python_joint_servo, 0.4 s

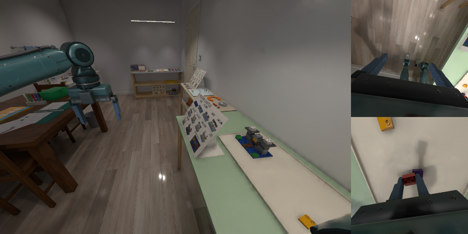R joints 55 130 -107 114 -85 41 -31, 71 -574 62, 0 -1 -100, 15 -99 1, 31. L joints 108 31 -90 74 103 -103 44, 532 184 346, 0 0 -100, 0 -100 0, 110. Torso joints 397. Base. Camera 117 -16 570, 85 -16 -51, -19 -98 0
right.servo_j([0.958, 2.273, -1.868, 1.993, -1.475, 0.710, -0.538])
right.gripper.move(0.031)
left.servo_j([1.892, 0.546, -1.569, 1.294, 1.791, -1.805, 0.774])
left.gripper.move(0.110)
torso.move(0.397)
base.move(0.000, 0.000, 0.000)

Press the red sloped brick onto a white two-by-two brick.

right.servo_j([0.959, 2.278, -1.872, 1.993, -1.473, 0.708, -0.545])
right.gripper.move(0.000)
left.servo_j([1.895, 0.551, -1.567, 1.306, 1.794, -1.806, 0.781])
base.move(0.087, 0.003, 0.002)
